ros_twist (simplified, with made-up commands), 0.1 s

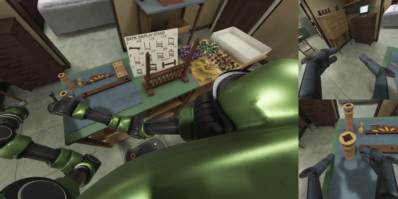R 586 313 122, 78 8 -62, 10 -99 1, 67, tips 0 -43 145, 12 41 147, -12 42 147. L 541 488 257, 72 64 -28, 55 -77 -32, 55, tips 0 37 145, 12 -36 147, -12 -35 146. Base. Head -26 61. Camera 92 -25 673, 43 -21 -88, -43 -90 0

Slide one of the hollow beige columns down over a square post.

right_twist: {linear: {x: 0.000, y: 0.000, z: 0.000}, angular: {x: 0.00, y: 0.00, z: 0.00}}
right_gripper: {position: 0.067}
right_thumb: {thumb_x: 0.000, thumb_y: 0.000, thumb_z: 0.000}
right_index: {index_x: 0.000, index_y: 0.000, index_z: 0.000}
right_middle: {middle_x: 0.000, middle_y: 0.000, middle_z: 0.000}
left_twist: {linear: {x: 0.001, y: 0.002, z: -0.004}, angular: {x: -0.04, y: 0.01, z: 0.00}}
left_gripper: {position: 0.056}
left_thumb: {thumb_x: 0.000, thumb_y: 0.000, thumb_z: 0.000}
left_index: {index_x: 0.000, index_y: 0.000, index_z: 0.000}
left_middle: {middle_x: 0.000, middle_y: 0.000, middle_z: 0.000}
cmd_vel: {linear: {x: 0.000, y: 0.000}, angular: {z: 0.00}}
head: {pan: 0.00, tilt: 0.00}
